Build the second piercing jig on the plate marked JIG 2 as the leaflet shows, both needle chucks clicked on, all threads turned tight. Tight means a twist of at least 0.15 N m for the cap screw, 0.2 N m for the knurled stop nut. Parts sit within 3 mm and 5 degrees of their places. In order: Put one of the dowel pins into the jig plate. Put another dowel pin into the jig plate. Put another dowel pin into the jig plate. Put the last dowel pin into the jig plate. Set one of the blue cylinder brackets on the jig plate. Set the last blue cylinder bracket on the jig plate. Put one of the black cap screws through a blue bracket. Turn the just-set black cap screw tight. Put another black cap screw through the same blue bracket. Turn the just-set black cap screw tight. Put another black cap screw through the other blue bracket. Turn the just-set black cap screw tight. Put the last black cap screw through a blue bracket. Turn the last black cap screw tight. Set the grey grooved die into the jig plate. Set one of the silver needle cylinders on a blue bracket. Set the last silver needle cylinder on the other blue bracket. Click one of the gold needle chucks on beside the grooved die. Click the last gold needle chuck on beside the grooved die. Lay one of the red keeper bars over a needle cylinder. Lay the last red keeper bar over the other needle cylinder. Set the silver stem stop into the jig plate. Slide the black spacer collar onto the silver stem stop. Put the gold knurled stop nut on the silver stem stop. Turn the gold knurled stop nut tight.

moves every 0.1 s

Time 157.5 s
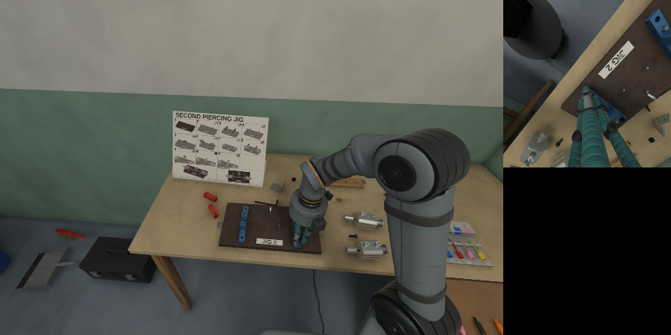C541 R540666347500600499402500518017e560552309

R500500500500497500500
hold
hold
R500500500500523500500
R500500500499545500500
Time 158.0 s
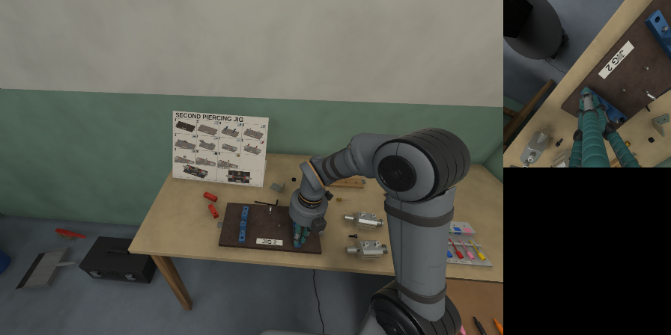C541 R540666347499600499404500529012e559552309

R500500500499552500500
R500500500499552500500
R500500500499552499500e502501498
R500500500499552499500
R500500500499553500500
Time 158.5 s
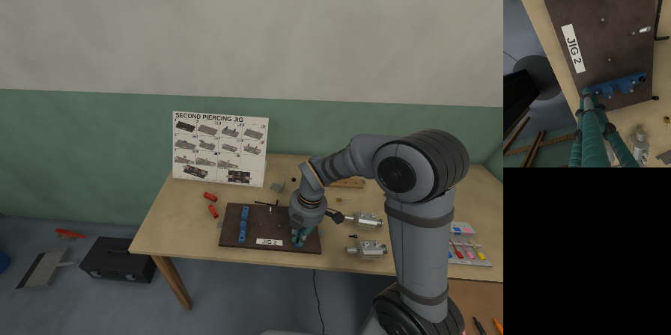C541 R540667347500600499472501596012e559553309

R500500500500553500500
R500500500500553500500
R500500500499552500500
R500500500499552500500
R500500500499553500500
